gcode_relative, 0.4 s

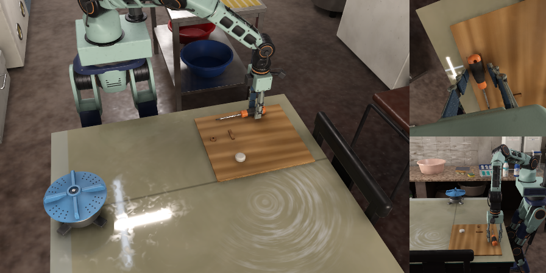R 341 516 38, -1 1 -100, 100 -1 -1, 55. Base. Camera 1370 12 1009, -68 20 -71, 26 96 2

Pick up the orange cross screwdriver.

G91 G1 X0.2 Y0.4 Z-0.3 A0.0 B0.0 C0.0 S0.0
